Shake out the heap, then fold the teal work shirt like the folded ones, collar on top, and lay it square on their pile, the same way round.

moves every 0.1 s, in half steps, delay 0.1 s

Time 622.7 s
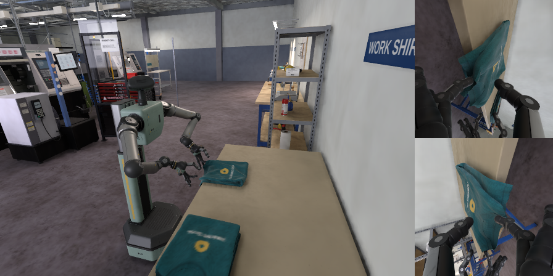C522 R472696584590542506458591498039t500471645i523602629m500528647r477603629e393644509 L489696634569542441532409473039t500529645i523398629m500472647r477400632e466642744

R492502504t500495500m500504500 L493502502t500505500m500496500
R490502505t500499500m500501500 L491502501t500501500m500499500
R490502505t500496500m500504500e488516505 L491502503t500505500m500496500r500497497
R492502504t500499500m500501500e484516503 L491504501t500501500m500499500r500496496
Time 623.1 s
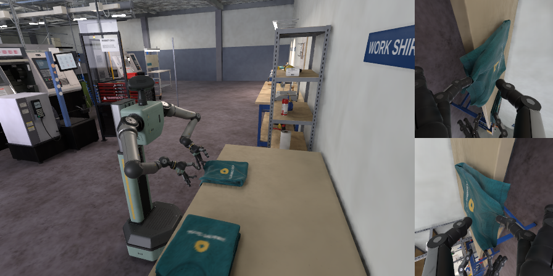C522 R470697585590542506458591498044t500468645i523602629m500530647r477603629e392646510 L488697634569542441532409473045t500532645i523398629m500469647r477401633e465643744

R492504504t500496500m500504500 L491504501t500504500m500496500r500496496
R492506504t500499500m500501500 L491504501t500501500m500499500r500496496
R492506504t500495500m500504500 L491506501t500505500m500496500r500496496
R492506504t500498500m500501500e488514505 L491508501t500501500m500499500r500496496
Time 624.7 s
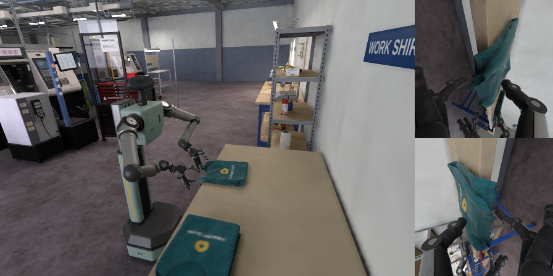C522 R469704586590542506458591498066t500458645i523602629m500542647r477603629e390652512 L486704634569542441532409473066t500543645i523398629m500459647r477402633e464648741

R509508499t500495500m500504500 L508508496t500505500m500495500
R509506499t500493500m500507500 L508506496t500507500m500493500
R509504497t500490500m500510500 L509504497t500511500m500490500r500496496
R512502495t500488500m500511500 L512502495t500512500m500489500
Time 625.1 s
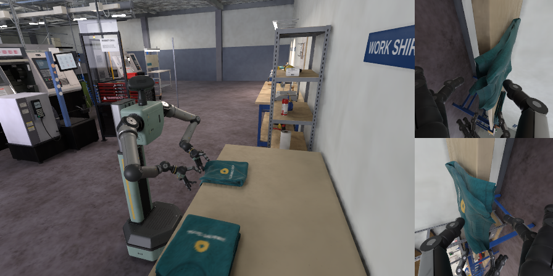C522 R471706586590542506458591498074t500453645i523602629m500545647r477603629e391652512 L488706633569542441532409473075t500547645i523398629m500454647r477402633e465648740

R514500496t500487500m500512500 L514502494t500513500m500489500
R516500497 L514500494e511488493
R514502496 L512502495r500496496
R509502497 L509502497
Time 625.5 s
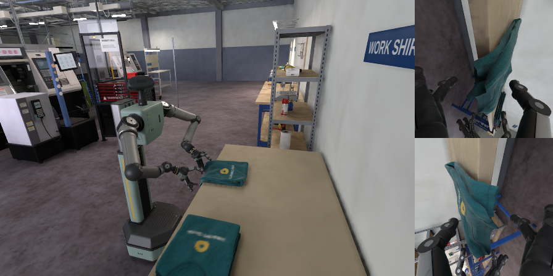C522 R475707584590542506458591498100t500441645i523602629m500559647r477603629e392650512 L492707632569542441532409473100t500559645i523398629m500442647r477402634e466647739

R505502497 L505502497
R503500499 L503500499
R500500500
Lr500496496
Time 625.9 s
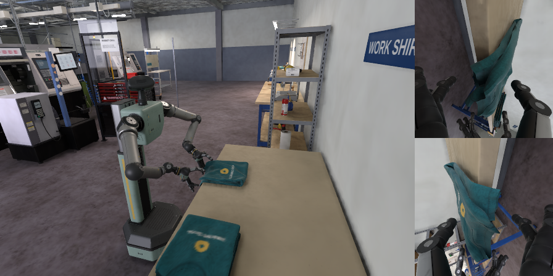C522 R476708584590542506458591498104t500438645i523602629m500560647r477603629e392649512 L493708631569542441532409473103t500562645i523398629m500440647r477403634e467646739

hold
hold
R513498498 L508500494m500499499
R529498495498500499500 L520500490r500496497
R533498496 L525500489
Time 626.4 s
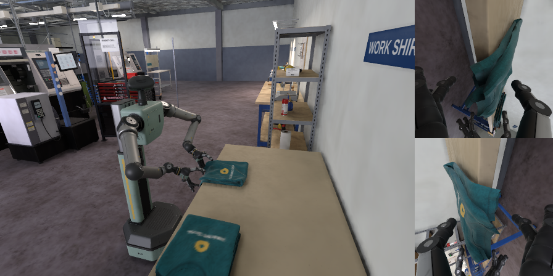C522 R478708584590542506458591497104t500438645i523602629m500560647r477603629e393649512 L494708631569542441532409473104t500562645i523398629m500440647r477403634e467646738

R528498496e521486500 L522498490
R526496498 L522496490r500496496
R526494498t500502500m500499500 L522494490t500498500m500502500
R520496496 L519494493t500497500m500505501
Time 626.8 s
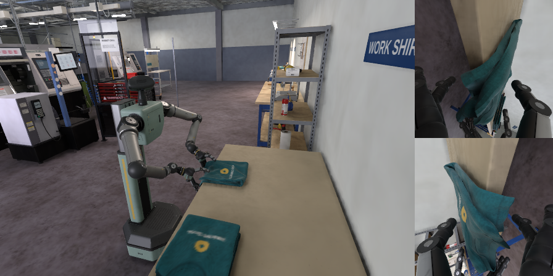C522 R485708583591542505458591497104t500438645i523602629m500560647r477603629e397647512 L500708628569542441532409473105t500562645i523398629m500440646r477400632e469644737

R512496495t500508500i500498502m500491501r500499501 L513496498t500491501i500503503m500514502r500499499
R503494499t500501500i500501500m500500499r500499500 L504496499t500498500i500499500m500503500r500496496
R497494501t500503500m500498500r500500499 L497494501t500497500m500502500
R496492501m500497499r500501499 L495492503i500499499m500499499
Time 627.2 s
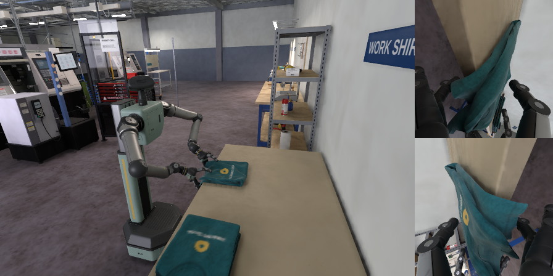C522 R488707582591542505458591497096t500442645i523603629m500556647r477601630e398645512 L503707627569542441532409473092t500557645i523398630m500448647r477402633e470642737

R496492501t500502500 L497492503t500498499m500503499
R491492501t500503500m500496500 L495492503t500497500
R489492503t500505499i500501499m500495500 L490492505t500495500m500505500
R486492504t500503499m500495500 L486492506m500504500
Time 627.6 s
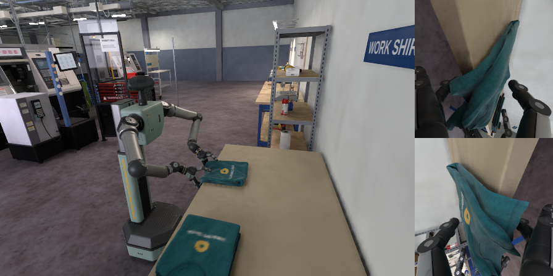C522 R487705582591542505458591497091t500444645i523601630m500553647r477603629e397645511 L503706628569542441532409473088t500555645i523399631m500450646r477402633e469642738

R486492504t500504500m500495500 L486492504t500495500m500505500e502496501
R489492503t500506500m500495500 L491492503t500497500m500505500e503496499
R494494500t500509500m500495500 L495492503t500496500m500505500e501496503
R494494500t500509500m500495500 L494492505t500493500m500505500e501494504
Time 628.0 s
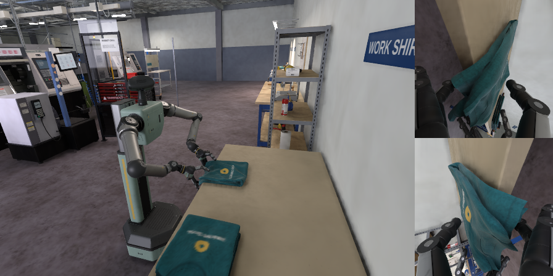C522 R485704582591542505458591497082t500448645i523601631m500548647r477603629e396645511 L501704628569542441532409473079t500551645i523399631m500454646r477402633e470641738

R495492503t500508500m500495500 L494492505t500495500m500505500
R495492503t500506500m500495500 L495494503t500493500m500505500
R493492502t500506500m500495500 L495494503t500492500m500505500
R494492500t500504500m500495500 L495494503t500499500m500503500
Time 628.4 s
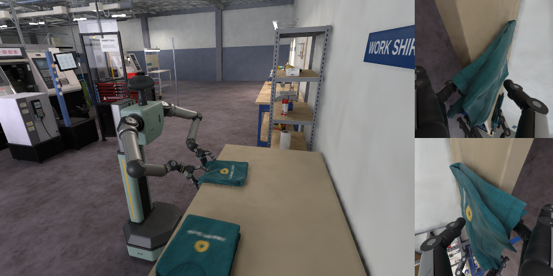C522 R484703583591542505458591497066t500458645i523601631m500542647r477603629e395645510 L500703629569542441532409473067t500545645i523399631m500460646r477402633e469641739

R494494500t500504500m500495500 L495492503t500492499i500501500m500516498r500498498
R495494503t500505500m500495500 L493492502t500499500i500498498m500501500r500495496
R495494503m500495500 L493494502t500496500i500498498m500502500
R493492502t500505500m500495500 L495494503t500495500m500501501
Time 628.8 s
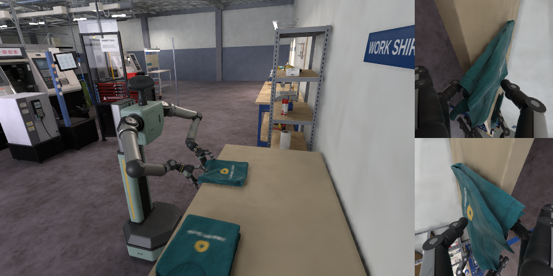C522 R483702582591542505458591497058t500461645i523601631m500537647r477603629e395644510 L499702629569542441532409473053t500540645i523401633m500469646r477402634e469640740

Rt500505500m500495500 L495494503t500493500m500505500
R496496501t500505500m500495500 L495496503t500495500
R496498501t500505500m500495500 L497498503t500494500m500505500
R496498501t500505500m500495500 L497498503t500495500m500505500
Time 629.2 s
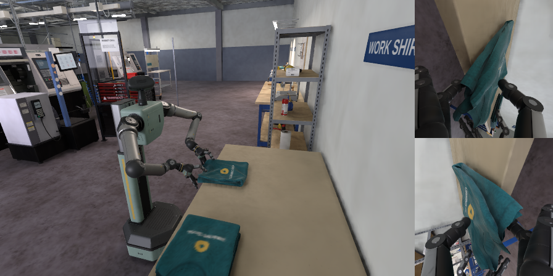C522 R482701583591542505458591497046t500467645i523601631m500531647r477603629e395644510 L498701630569542441532409473047t500535645i523401632m500470646r477398630e469640740

R496500501t500505500m500495500 L495500503t500494500
R496502501t500505500m500495500 L495502503t500495500m500505500
R494504500t500505500m500495500 L497504501t500494500m500505500
R496504501t500505500m500495500 L497504501t500495500m500505500
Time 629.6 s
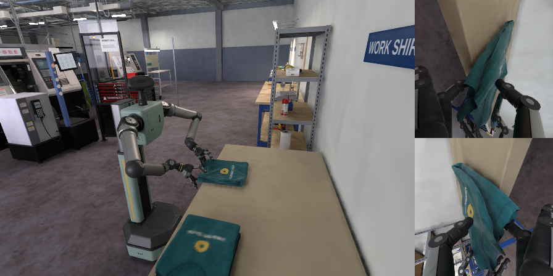C522 R482701583591542505458591497037t500472645i523601631m500526647r477603629e394645510 L498701630569542441532409473037t500530645i523400632m500475646r477398630e469641741

R496504501t500505500m500495500 L495504503t500495500m500505500
R496504501t500505500m500495500 L495504503t500495500m500505500
R496504501t500505500m500495500 L497504503t500495500m500505500
Rt500503499m500496499r500499501 Lt500495500
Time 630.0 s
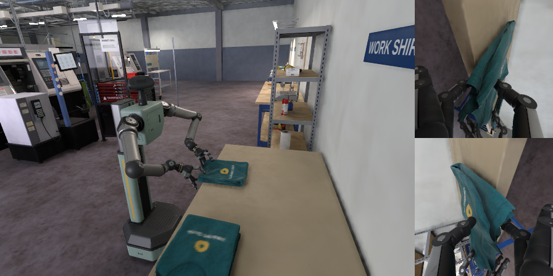C522 R481702583591542505458591497026t500477645i523601631m500521647r477603629e394645510 L497702631569542441532409473027t500524645i523400632m500480647r477398630e468641741

Rt500511496i500499500m500484494r500496504 Lt500496499m500505498r500499499
Rt500503500i500502498m500497500r500499500 Lt500485494i500499499m500523490r500501501
Rt500503501i500502498m500498501r500500499 Lt500475488i500502502m500537479r500504504
Rt500503500m500496500r500501499 Lt500472486i500506504m500537476r500507506
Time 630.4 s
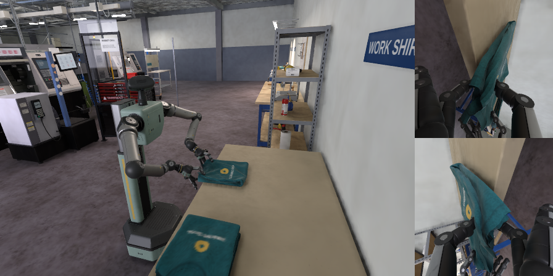C522 R481703583591542505458591497009t500484643i523599633m500511644r477601631e394646510 L497703631569542441532409473013t500519644i523400632m500488645r477399630e468641741

Rt500515494i500500499m500477489r500497502 Lt500477489i500507505m500528483r500508506
Rt500524488i500497503m500465479r500496504 Lt500476488i500506505m500529481r500507505
Ri500494505r500494505 Lt500474486i500507504m500532478r500506504
Rt500525487i500494504m500467478r500494505 Li500507504m500533478r500507504
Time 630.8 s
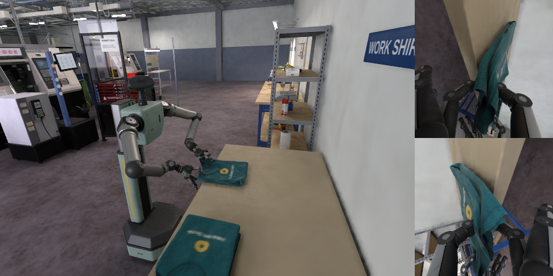C522 R481703583591542505458591497003t500486644i523596635m500507644r477599632e394646510 L497703631569542441532409473002t500514643i523408638m500494642r477408638e468641741

Rt500527485i500494504m500464475r500494505 Li500506504r500507504
Rt500527484i500496503m500463474r500493505 Li500507504r500507504
Rt500527484i500494504r500493504 Li500507503m500533477r500507504
Rr500493504 Li500503502r500506503
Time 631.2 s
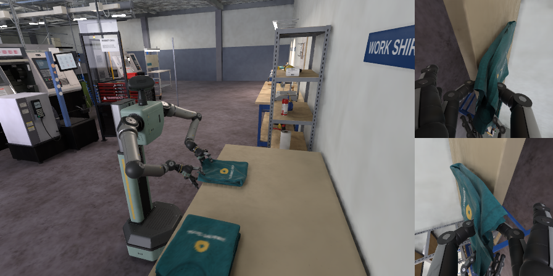C522 R481703583591542505458591497003t500487643i523591639m500507644r477593637e394646510 L497703631569542441532409473002t500514643i523415642m500494642r477415641e468641741

Ri500498501r500493504 Li500503501
Ri500499500r500493504 Li500503501r500503501
Ri500499501r500493504 Li500502501r500503501
Ri500497502r500494503 Li500502501
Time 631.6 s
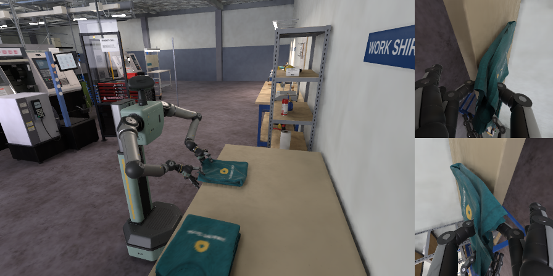C522 R481703583591542505458591497003t500487643i523587641m500507644r477584642e394646510 L497703631569542441532409473002t500514643i523421645m500494642r477420644e468641741

hold
Ri500501499
Ri500501499
Ri500501499r500499500
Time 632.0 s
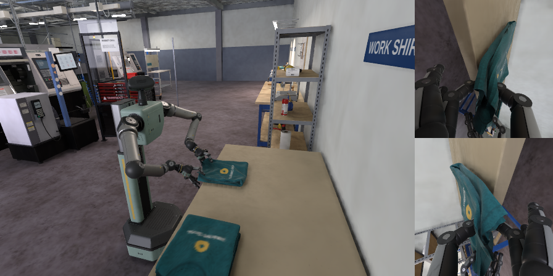C522 R481703583591542505458591497003t500487643i523585642m500507644r477579645e394646510 L497703631569542441532409473002t500514643i523422645m500494642r477423645e468641741

Ri500498501
R497496501i500497501 L497496501
R497486501502500501500i500497502 L497486501
R498474499503500503500i500497501 L498474499501500503500
R501462498503500505500i500497501 L498462499503500505500
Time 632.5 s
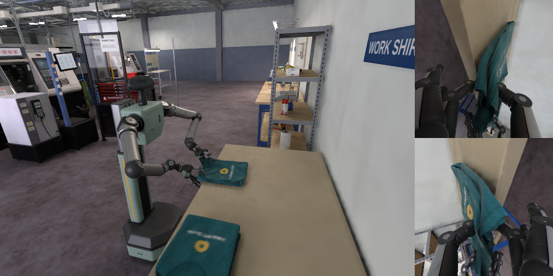C522 R481700583590543506457590498003t500487643i523582643m500507644r477578645e393644509 L497700631569543441533410472002t500514643i523422645m500494642r477423645e468640742

R503452499502500507500i500498500e500456481 L500452500502500507500
R503448499504500508500i500497501e497446478 L503448499501500509500
R504448499504500508500 L503448499501500509500
R507448498503500509500 L505448497503500509500
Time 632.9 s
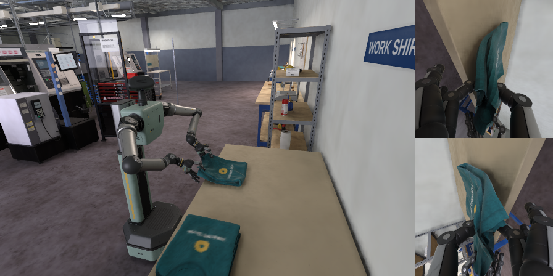C522 R482691582588547507453588500003t500487643i523579644m500507644r477578645e393636506 L498691630566547442537412471002t500514643i523422645m500494642r477423645e469633745

R509452499503500509500 L508452496503502509500
R509452497503500509500 L512452495504502508500e511440504
R512452495503500509500 L512454495503500509500e517440493
R515454492503500511500t500527484 L516454497503500509500
